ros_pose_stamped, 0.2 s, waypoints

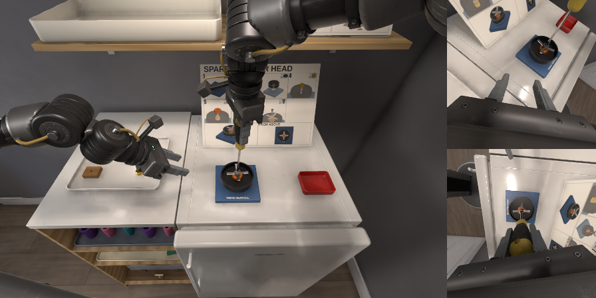R 523 55 228, 0 0 -100, 87 50 0, 33. L 473 216 125, 43 -51 -74, -76 -65 0, 50. Base. Head 12 46. Camera 129 17 588, 67 14 -73, 21 -98 0
right_pose: {position: {x: 0.5226, y: 0.0555, z: 0.2276}, orientation: {x: -0.500, y: -0.866, z: -0.001, w: 0.001}}
right_gripper: {position: 0.0329}
left_pose: {position: {x: 0.4728, y: 0.2161, z: 0.1253}, orientation: {x: 0.848, y: -0.390, z: 0.325, w: 0.152}}
left_gripper: {position: 0.0505}
base: {forward: 0.0000, left: 0.0000, turn_left: 0.000}
head: {pan: 0.208, tilt: 0.811}

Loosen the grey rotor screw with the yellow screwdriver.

right_pose: {position: {x: 0.5225, y: 0.0556, z: 0.2309}, orientation: {x: -0.670, y: -0.743, z: -0.001, w: 0.001}}
right_gripper: {position: 0.0000}
left_pose: {position: {x: 0.4726, y: 0.2160, z: 0.1255}, orientation: {x: 0.848, y: -0.390, z: 0.325, w: 0.152}}
base: {forward: 0.0002, left: 0.0000, turn_left: 0.000}
head: {pan: 0.206, tilt: 0.811}
